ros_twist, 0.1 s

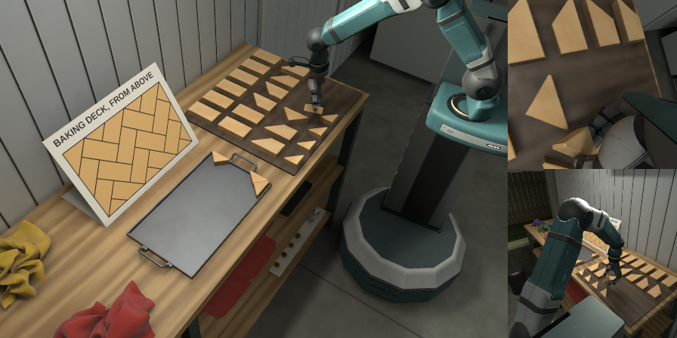R 214 -459 82, 53 34 -78, -77 -18 -61, 21, tips 15 26 124, 21 66 125, 4 59 125. Base. Camera 1367 -126 1114, -59 -28 -76, -46 89 3

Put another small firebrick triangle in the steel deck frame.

twist: {linear: {x: 0.193, y: -0.078, z: 0.001}, angular: {x: -0.44, y: -0.21, z: 1.43}}
gripper: {position: 0.007}
thumb: {thumb_x: 0.000, thumb_y: 0.000, thumb_z: 0.000}
index: {index_x: 0.000, index_y: 0.000, index_z: 0.000}
middle: {middle_x: 0.000, middle_y: 0.000, middle_z: 0.000}
cmd_vel: {linear: {x: 0.000, y: 0.000}, angular: {z: 0.00}}
